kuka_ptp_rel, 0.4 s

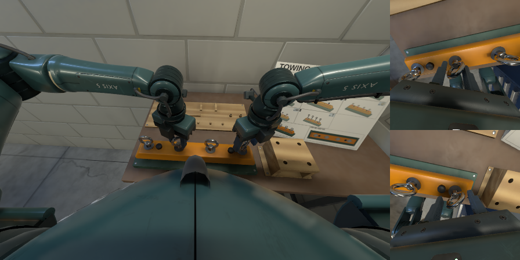R joints 113 47 -116 132 -84 73 59, 328 -163 976, 0 0 -100, 35 -94 0, 58. L joints 95 28 -96 120 -89 84 64, 341 57 974, 0 0 -100, -48 -88 0, 37. Torso joints 416. Base. Head 0 52. Camera 105 0 1337, 62 0 -79, 0 -100 0

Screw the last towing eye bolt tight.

R: PTP_REL {A1 -0.98, A2 -0.04, A3 1.15, A4 -0.04, A5 -0.36, A6 1.03, A7 -47.77}
R: GRIP(17.6)
L: PTP_REL {A1 -0.09, A2 0.20, A3 0.14, A4 0.11, A5 -0.01, A6 -0.05, A7 47.83}
L: GRIP(10.8)
